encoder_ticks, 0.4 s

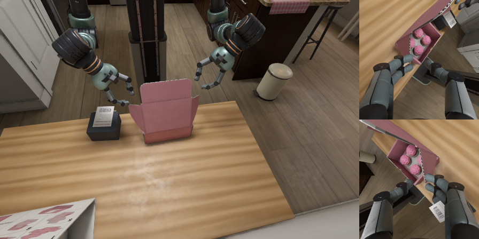R joints -5 7 125 38 -108 67, 383 -144 1006, 10 48 -87, 66 -68 -31, 24, tips 0 -21 145, 12 20 147, -12 20 147. L joints -1 15 124 53 -109 65, 384 148 1038, 3 -57 -82, -78 -53 33, 24, tips 0 21 146, 12 -20 146, -12 -20 147. Torso joints 851. Base. Camera 868 -95 1506, -56 19 -81, 24 97 6
1987,2133,3472,2486,822,2811,24,0,-21,145,12,20,147,-12,20,147,2036,2213,3461,2650,807,2784,24,0,21,146,12,-20,146,-12,-20,147,851,0,0,2048

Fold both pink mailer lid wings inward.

2001,2087,3413,2430,842,2764,24,0,-22,145,12,20,147,-12,20,147,2010,2104,3419,2456,826,2768,24,0,21,145,12,-21,146,-12,-20,147,851,0,0,2048
